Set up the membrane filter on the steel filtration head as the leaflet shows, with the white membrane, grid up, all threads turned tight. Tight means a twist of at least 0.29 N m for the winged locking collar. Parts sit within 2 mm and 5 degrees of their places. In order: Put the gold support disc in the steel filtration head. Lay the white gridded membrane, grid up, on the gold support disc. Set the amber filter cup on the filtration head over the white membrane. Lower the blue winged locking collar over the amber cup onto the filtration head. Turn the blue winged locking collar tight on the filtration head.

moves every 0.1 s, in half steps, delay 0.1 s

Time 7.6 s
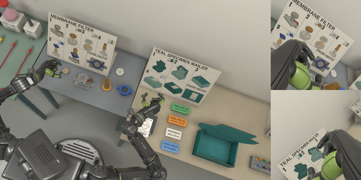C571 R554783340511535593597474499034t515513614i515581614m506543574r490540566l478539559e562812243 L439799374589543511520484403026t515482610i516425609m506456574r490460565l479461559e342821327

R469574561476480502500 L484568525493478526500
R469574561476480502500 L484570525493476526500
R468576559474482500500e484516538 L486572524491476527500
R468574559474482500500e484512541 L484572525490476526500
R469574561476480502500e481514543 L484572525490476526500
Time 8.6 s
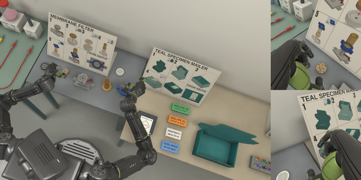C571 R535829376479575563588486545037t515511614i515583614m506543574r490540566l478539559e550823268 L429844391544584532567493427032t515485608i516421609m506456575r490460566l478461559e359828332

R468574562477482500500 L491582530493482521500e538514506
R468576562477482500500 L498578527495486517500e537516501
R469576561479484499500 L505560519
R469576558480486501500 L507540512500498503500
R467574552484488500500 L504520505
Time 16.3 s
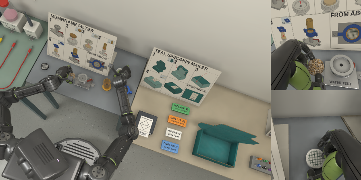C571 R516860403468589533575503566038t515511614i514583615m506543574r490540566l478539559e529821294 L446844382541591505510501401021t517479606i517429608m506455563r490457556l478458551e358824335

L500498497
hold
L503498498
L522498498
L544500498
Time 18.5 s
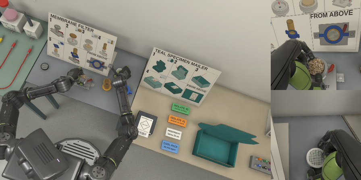C571 R516862403468589533575503566038t515511614i515583614m506543574r490540566l478539559e528822294 L461847381542591504508500400021t517479607i517429608m506456566r490458559l479459553e372827337

R499498498 L499498498
Ri501500500
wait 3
Ri499500500
hold
R502500496
R504504492t500501498i500498497 L500496500l500500501
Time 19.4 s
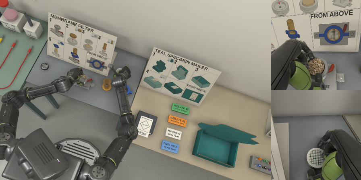C571 R516862403468589533575503566037t515511614i515583614m506543574r490540566l478539559e528822294 L461847381542591503508500400021t517479607i517429608m506456566r490458559l479459553e372827337

R504510492t501505493i501495493 Lt500499500i500502500
R502512496 L499496498t500501500i500499500l500500499
R500508497t501504496i501496497 Lt500503500i500498500l500500499
Rt501505499i501496500 Lt499504500i500496499
Rt500501500i500498500 Lt499505501i499494500m500501503r500500502l500500502
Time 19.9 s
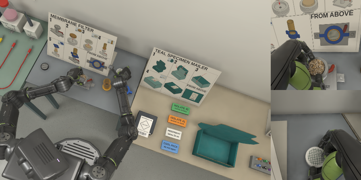C571 R517864403468589533575503566030t516516607i516578607m506543574r490540566l478539559e528823294 L461847382542591503508500400024t517481607i517427608m506456566r490458559l478459553e371827337

Rt500504499i500496499m500500498r500500498l501500499 L499494498t499504501m500501505r500502503l501502503
Rt500506499i500494498m500500497r500500497l501500497 L494478499501502502500m500500505r500502504l501502503
R499500498m500500497 L487458500503504500500t499501500m500500504r500502503l501501503
Rt501507498i501493499m500500497r500500497l501500497 L473454501507512502500m500500503r500500502
Rm500500497r500500497 L454458503513520507500r500500502l500500502
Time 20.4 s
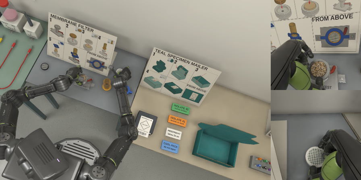C571 R517864403468589533575503566028t516517607i516576607m506544571r490540563l479539557e528823294 L459841382542591504506501400031t516485608i516422608m506456572r490461563l479461557e369824338

R499484498m500500497l501500498 L444468507517526509500l500500502
R499462498m500500497r500500497l500500498 L442474508517530509500r500500502
R491436495 L444478507517532509500
R479424486500496500500t499505499m500500497r500501497l500500498 L443480505519532508500
R463424476500492500500 L443480505520530509500e427462476
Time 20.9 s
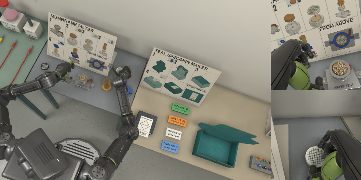C571 R516857402468589533575503566027t517518607i516577607m506544567r490540560l479539554e529821294 L446835384536593508482515403031t516485607i516422608m506456574r490460566l479461559e353819336

R448432467501488502500m500500497r500501498l500501498 L444478507520530509500
R441442465501486502500 L447478507517530509500
R440452463500486500500e509494498 L445480505517530509500
R436460462500486500500i501492498m500501499r499501499l500501499e507494499 L444480507517530509500
R429470457500484500500 L444480507519530511500
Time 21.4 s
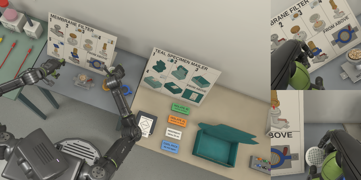C571 R500840393465589529567502574027t516518607i516577607m506544563r490541557l478540551e533819292 L429829387531594516452530418031t516485607i516422608m506456574r490460566l479461559e332806327

R424484453500482500500 L445480505519530511500
R419502450498482501500r500502499l500501500 L447482504517530509500
R422516450498482501500 L457484504515524506500
R424522453500482500500 L468486502511516504500
R439520462501486502500 L483492501505510503500
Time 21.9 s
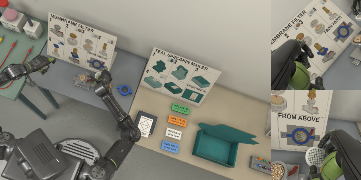C571 R481839381461589524556502583028t516518607i516576607m506545563r490543556l478542551e531823291 L416825389529593523432537436031t516485607i516422608m506456574r490460566l479461559e323798320

R458512473501490502500 L494496499
R479506483500494500500
R494502492
hold
hold
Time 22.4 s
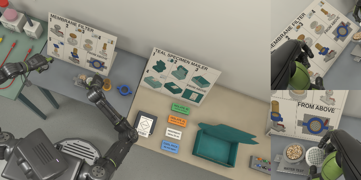C571 R471843375459589521549502587028t516518607i516576607m506545563r490543556l478542551e529827290 L413825389529593524429537440031t516485607i516422608m506456574r490460566l479461559e322796319

R482496509e487492516
R464496519e471490528
R453494525
R453496525
R461498518
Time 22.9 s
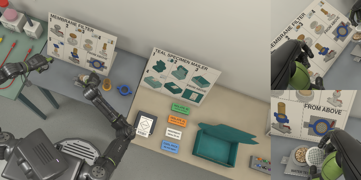C571 R465842379459589521549502587028t516518607i516576607m506545563r490543556l478542551e524825295 L413825389529593524429537440031t516485607i516422608m506456574r490460566l479461559e322796319

R475504510
R490508503
R500510500
R502508499
R502508496
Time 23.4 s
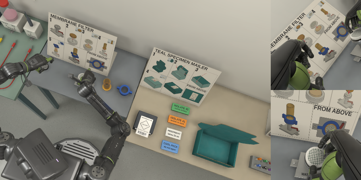C571 R459844382459589521549502587028t516518607i516576607m506545563r490543556l478542551e518825298 L413825389529593524429537440031t516485607i516422608m506456574r490460566l479461559e322796319

hold
R500500497
hold
hold
hold
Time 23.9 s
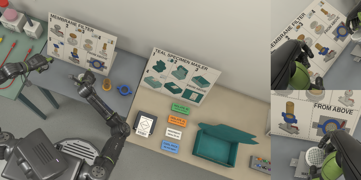C571 R458845382459589521549502587028t516518607i516576607m506545563r490543556l478542551e518826297 L413825389529593524429537440031t516485607i516422608m506456574r490460566l479461559e322796319

Lt501501504i500496506m500500505
Lt503508512i502488514m499495523
Lt501517515i504479515m498472544
Lt497523511i507482510m499448544
Lt499517504i506487502m500445526
Lt499510500i504495500m502463507
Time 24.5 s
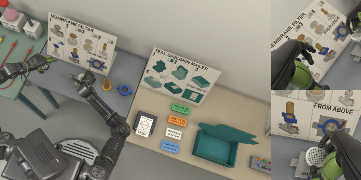C571 R458845382459589521549502587028t516518607i516576607m506545563r490543556l478542551e518826297 L413825389529593524429537440082t515506624i521398625m504420624r490460566l479461559e322796319

Lt500504499i502497499m502483500
hold
hold
Rt500504499i501494498 Lt500490501i500505500m500506499
Rt500502500i500498500 Lt500483501i500510500m500512499
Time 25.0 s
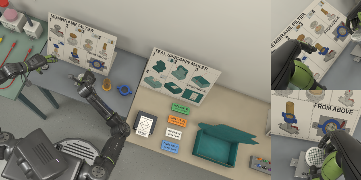C571 R458845382459589521549502587028t516518607i516576607m506545563r490543556l478542551e518826297 L413825389529593524429537440096t515512623i524398625m506394626r490460566l479461559e322796319

Rt500499500i500501500 Lm500512500
Rt499497501i499503502 Lt500489500i500505498m500513500
Rt499495504i499505506 Li500507499m500506500
Rt499494506i499505507m500499505r500498504l501498504 Li500505500m500505500
Rt500496504i499506507m500498507l500499503 Li500501500m500500501
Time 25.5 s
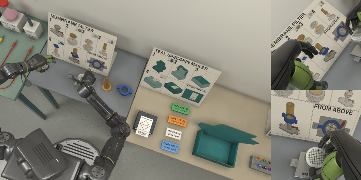C571 R458844382459589521549501587034t515512611i515579611m506544564r490543557l478541552e518826297 L413825389529593524429537440066t515492624i523412625m506411625r490460566l479461559e322796319

Ri499507505m500498508r500498507l501498506 Lt500494500i500500501m500503500r500499499
Rt500501500m500500506r500500504l500499503 Lt499500500i500502500m500503500r500499500
R502508499t500501500i499508503m500501504r500500504l500500503 Lt500496500m500502500
R502498499i500500499r500500502l500500502 L506498498t500503500m500502500
R502490496i500497497m500501502r500500502l501499502 L522496493496494498500t500502500m500501500
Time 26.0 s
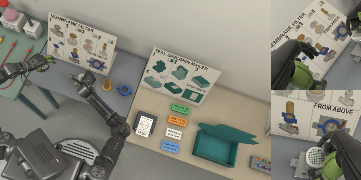C571 R458845382459589521549502587038t515512613i514586617m506543573r490541563l478540557e518826297 L413825389529593524429537440060t515489624i523414625m506414625r490459566l479461559e322797319

R502486496m500500501r500500502l501499502 L544496488492488496500
R509470495i500498498 L571498487488482494500
R522454493r500499501 L588502486484478492500
R549446491e537474498 L597502484481476492500
R576446486e556472486 L599502483480474491500
